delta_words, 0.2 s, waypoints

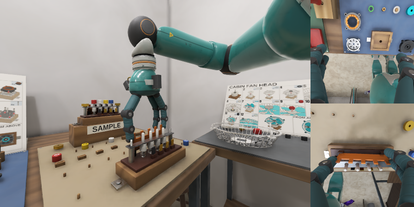R -21 72 303, 4 100 7, 61 -7 79, 94, tips 0 -57 146, 12 49 147, -12 59 146. L -434 -113 -68, 0 100 0, 70 0 72, 126, tips 0 75 145, 12 -74 147, -12 -74 147. Base. Head -46 1. Camera 158, 0 2 100, 100 0 0

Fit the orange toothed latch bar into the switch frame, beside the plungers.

R left 1 down 3 close 15t500508501i500500500m500490501 B500500500 E501501
